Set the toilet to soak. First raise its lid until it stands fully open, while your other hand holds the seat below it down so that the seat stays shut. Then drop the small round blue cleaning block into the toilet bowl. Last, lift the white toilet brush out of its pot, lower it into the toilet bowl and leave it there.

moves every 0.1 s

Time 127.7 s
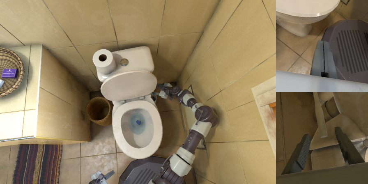C572 R524817356435568534455500411058e587727285 L455793210563565541554500416000e382736126

R496506501500500500494
R492515503500500500487
R489524505
R487528506500500500489
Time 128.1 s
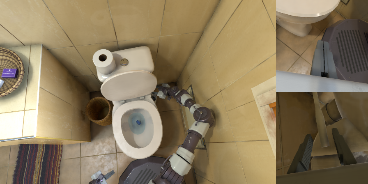C572 R520824358435568533455500411043e587736285 L455793210563565541555500416000e382736126

R487525505
R489519504
R494509502
hold
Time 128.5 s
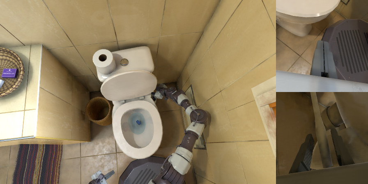C572 R517832360435568533455500411040e584749285 L455793210563565541554500416000e382736126

R501499499
R501499499500500500460
hold
hold
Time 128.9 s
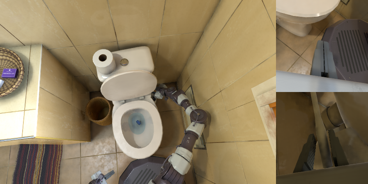C572 R517832360435568533455500411025e584749285 L455793210563565541554500416000e382736126

hold
hold
hold
hold
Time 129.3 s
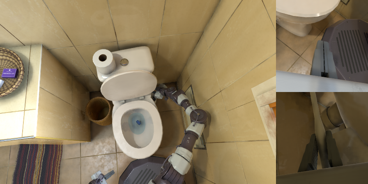C572 R517832360435568533455500411019e584749285 L455793210563565541555500416000e382736126

hold
hold
hold
R505487500500500502500
R510474501499500504500
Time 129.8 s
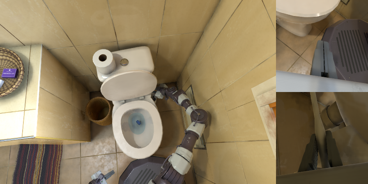C572 R517830360434567533455499411018e585748284 L455793210563565541554500416000e382736126

R511458502500500504500
R507448501500500503500
R503443499
R501443499
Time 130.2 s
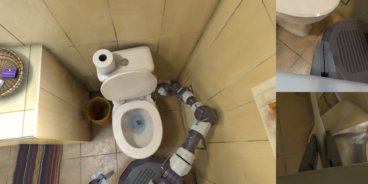C572 R520811361431565533454496411018e587728285 L455793210563565541554500416000e382736126

R501443498
R502443497499500499500
R506444495497500499500
R509446492495500498500
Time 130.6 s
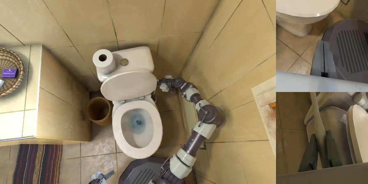C572 R522786359432567530454494411018e586708282 L455793210564565541554500416000e382736126

R511446490493500498500
R512446489493500497500
R513447489492500497500
R513446489492499497500
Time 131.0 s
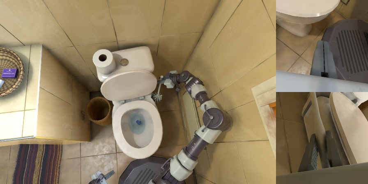C572 R527764355435573522453485413018e585693275 L455793210563565541554500416000e382736126

R513446489492499497500
R512446489493500497500
R510446487493500497500
R505447485492500497500
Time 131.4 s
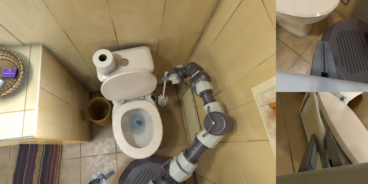C572 R532742350438578513453477415018e582682269 L455793210563565541554500416000e382736126

R494450481492501497500
R481456478493501498500
R468467475494501498500
R458480474495500498500
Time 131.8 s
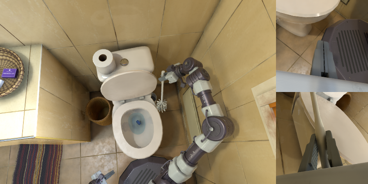C572 R522727341441581507450471418018e576672264 L455793210563565541554500416000e382736126

R453492475497500499500e486485493
R451498476498501499500
R450500476498501500500
R450502476498501500500
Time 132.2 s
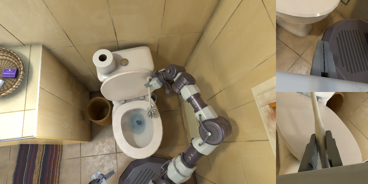C572 R504726332442582505449469420018e571667262 L455793210563565541554500416000e382735126

R451508477498501500500e490503509
R454515478498501499500e491508515
R460526480498500499500e493513520
R467536482498500499500e493516522
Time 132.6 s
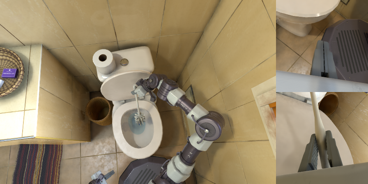C572 R483735322444583504448468421018e568669266 L455793210563565541554500416000e382735126

R479546486497500500500e495519522
R489551490497500500500
R497553494
R500554495498500500500
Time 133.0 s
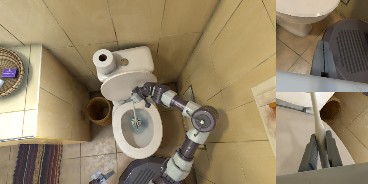C572 R479753319444583502448466422018e567677275 L455793210563565541554500416000e382736126

R502555496497500500500
R502554496
R501551496498500499500e491523519
R501547497498500499500e489522518
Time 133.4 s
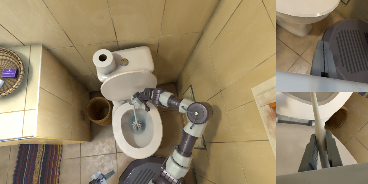C572 R479779318444583499447464423018e566687283 L455793210563566541555500416000e382736126

R500539500497500499500e489520516
R500531502e490518513
R501524503500500500500e492514510
R500518502502500501500
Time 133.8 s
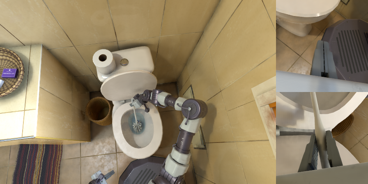C572 R479792319444583498447463423018e562695288 L455793210563565541554500416000e382736126

R501511500504500501500
R501504498506500501500
R501500497
hold
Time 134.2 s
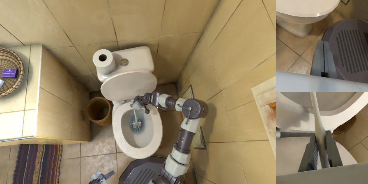C572 R479794319443582504448468421018e564697289 L455793210563565541554500416000e382735126

hold
hold
hold
R500498499500500500527
hold
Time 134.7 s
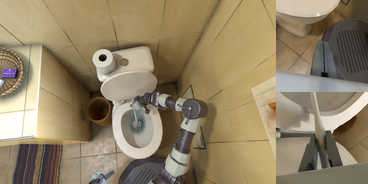C572 R479794319443582504448468421020e563697289 L455793210563565541554500416000e382735126

hold
hold
hold
hold
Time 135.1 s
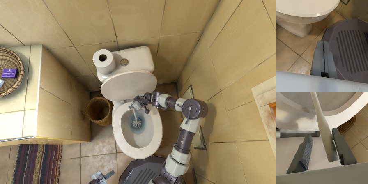C572 R479794319443582504448467421046e563697289 L455793210563565541554500416000e382735126

R504495499
R510486499
R516474498500500500504
R522464497
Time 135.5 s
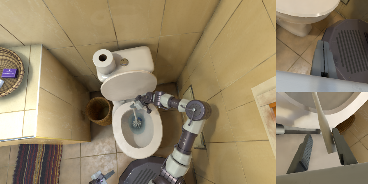C572 R482790319443582504448467421046e568694286 L455793210564565541554500416000e382735126

R525459494e523477475
R524456491e521474472
R522456489e519475471
R522455488e518476470
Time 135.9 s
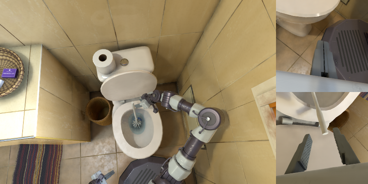C572 R492771316443582504448467421050e578685275 L455793210564565541554500416000e382736126

R520460488e515479472
R516468489
R510479492
R504489496
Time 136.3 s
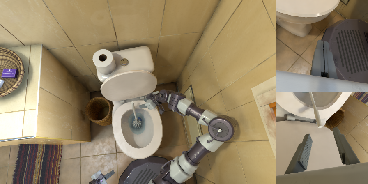C572 R499758312443582504448467421050e584678264 L455793210563565541554500416000e382736126

hold
hold
hold
hold
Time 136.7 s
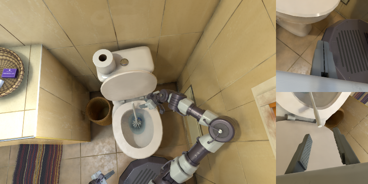C572 R499758312443582503448467421050e584678264 L455793210563565541554500416000e382736126

hold
hold
hold
hold
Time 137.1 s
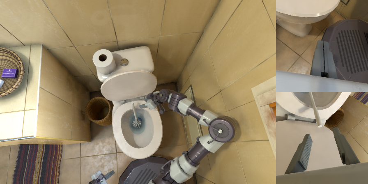C572 R499758312443582503448467421050e584678264 L455793210563565541554500416000e382736126

hold
hold
hold
hold
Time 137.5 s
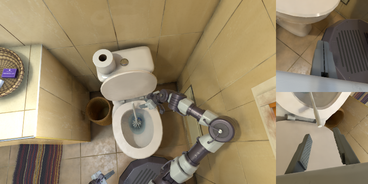C572 R499758312443582503448467421050e584678264 L455793210563565541554500416000e382736126

done
